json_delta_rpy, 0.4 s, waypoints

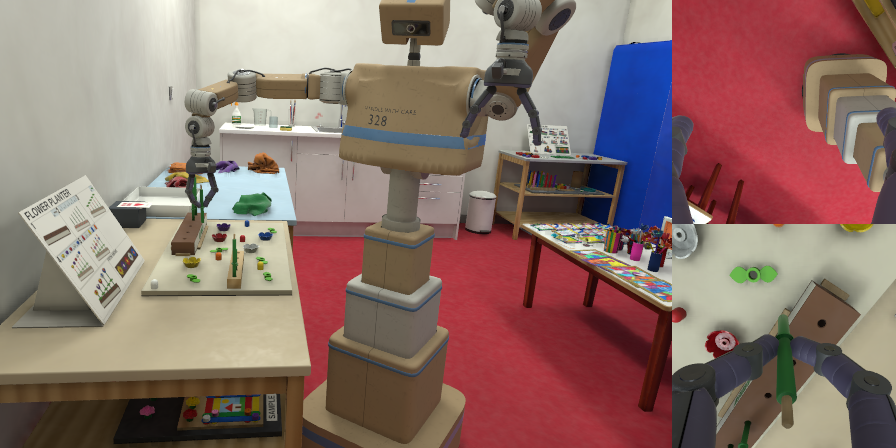R 396 -505 175, 0 1 -100, 93 -37 0, 6, tips 0 -11 146, 0 11 146. L 416 379 475, 0 0 -100, 0 -100 0, 126, tips 0 75 146, 0 -74 147. Base. Camera 1491 641 562, -83 -49 -27, -53 85 5

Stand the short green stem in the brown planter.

{"right": {"position": {"x": -15.9, "y": -81.8, "z": -19.4}, "rotation": {"roll": -0.4, "pitch": -0.3, "yaw": -12.6}, "grip": 0.00, "thumb": {"thumb_x": 0.0, "thumb_y": 5.1, "thumb_z": -1.9}, "index": {"index_x": 0.0, "index_y": -6.9, "index_z": -2.2}}, "left": {"position": {"x": 0.0, "y": -0.3, "z": 0.1}}}
